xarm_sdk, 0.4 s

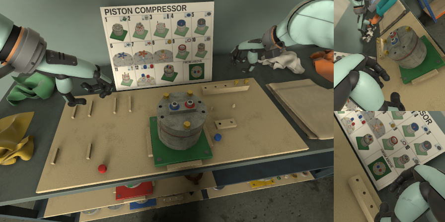R 625 -242 155, 1 2 -100, 87 48 1, 12, tips 14 22 91, 14 57 92, 5 37 62. L 426 144 223, 0 0 -100, -44 90 0, 15, tips 14 -20 91, 14 -58 91, 5 -37 62. Base. Head -1 37. Camera 207 -2 460, 63 -1 -78, -2 -100 0
right.set_servo_cartesian([624.7, -242.0, 155.1, 179.2, -0.6, 119.0])
right.set_gripper_position(129)
right.move_thumb(14.1, 21.9, 90.5)
right.move_index(14.4, 56.9, 91.8)
right.move_middle(5.2, 36.6, 62.1)
left.set_servo_cartesian([426.2, 144.0, 223.3, 180.0, -0.1, -153.7])
left.set_gripper_position(155)
left.move_thumb(14.2, -20.1, 90.7)
left.move_index(14.1, -58.0, 91.5)
left.move_middle(5.2, -36.6, 62.0)
base.move(0.0, 0.0, 0.0)
head.move(-1.0, 37.0)

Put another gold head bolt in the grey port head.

right.set_servo_cartesian([671.6, -281.9, 88.5, 179.9, -0.1, 102.5])
right.set_gripper_position(132)
right.move_thumb(13.9, 22.2, 90.7)
right.move_index(14.6, 56.9, 91.7)
right.move_middle(5.2, 36.6, 62.2)
left.set_servo_cartesian([426.1, 144.3, 223.2, 180.0, -0.1, -153.7])
left.set_gripper_position(156)
left.move_thumb(14.3, -20.1, 90.7)
left.move_index(14.0, -57.6, 91.4)
left.move_middle(5.2, -36.6, 61.7)
base.move(0.0, -0.1, 0.0)
